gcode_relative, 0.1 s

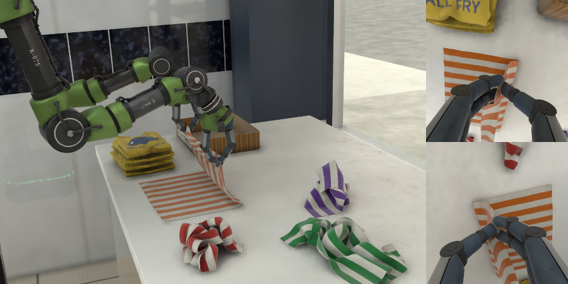R 558 -145 145, -4 0 -100, -99 9 4, 0, tips 0 -8 145, 12 3 146, -12 4 145. L 546 131 160, -1 -1 -100, 99 12 -1, 0, tips 0 10 144, 12 1 145, -12 -2 146. Base. Camera 143 -1486 644, 28 91 -30, 95 -30 -5

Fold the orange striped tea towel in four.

T1 G91 G1 X-6.2 Y-0.5 Z-5.8 A0.1 B1.4 C0.6 S0.0
T2 G91 G1 X-6.0 Y0.3 Z-6.3 A0.0 B1.2 C-0.2 S0.0
